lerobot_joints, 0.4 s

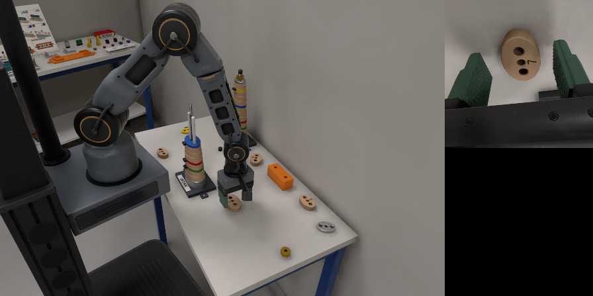R joints 40 36 126 0 18 -118, 330 -227 43, 0 0 -100, -98 21 0, 67. Torso joints 476. Base. Camera -155 -781 723, 51 65 -56, 79 -62 0
{"j1.pos": 40.0, "j2.pos": 36.4, "j3.pos": 125.8, "j4.pos": 0.1, "j5.pos": 17.6, "j6.pos": -118.3, "grip.pos": 72, "t1.pos": 475.7, "forward.pos": 0.0, "left.pos": 0.0, "turn_left.pos": 0.0}

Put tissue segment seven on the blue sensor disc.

{"j1.pos": 39.8, "j2.pos": 41.0, "j3.pos": 124.5, "j4.pos": 0.2, "j5.pos": 14.3, "j6.pos": -118.1, "grip.pos": 72, "t1.pos": 475.7, "forward.pos": 0.0, "left.pos": 0.0, "turn_left.pos": 0.0}
